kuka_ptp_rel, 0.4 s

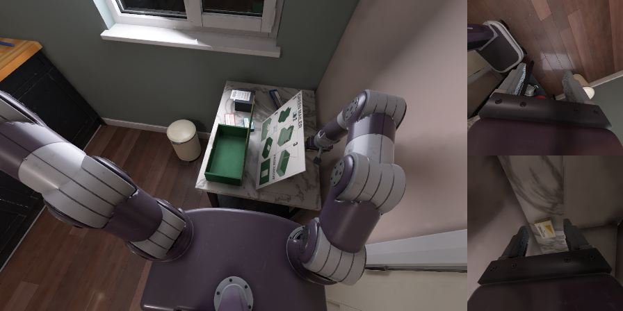R joints 15 45 26 86 10 6 -22, 524 -309 888, 29 -6 -95, 6 100 -5, 70. L joints 67 22 25 118 -12 13 -97, 173 474 956, -4 4 -100, 67 74 0, 75. Torso joints 782. Base. Camera 9 9 1642, 50 6 -86, 12 -99 0

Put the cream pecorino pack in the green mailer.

R: PTP_REL {A1 0.14, A2 7.25, A3 -2.99, A4 -8.52, A5 -0.77, A6 4.48, A7 -1.43}
L: PTP_REL {A1 -0.22, A2 -0.02, A3 0.04, A4 -0.06, A5 -0.18, A6 0.07, A7 0.38}
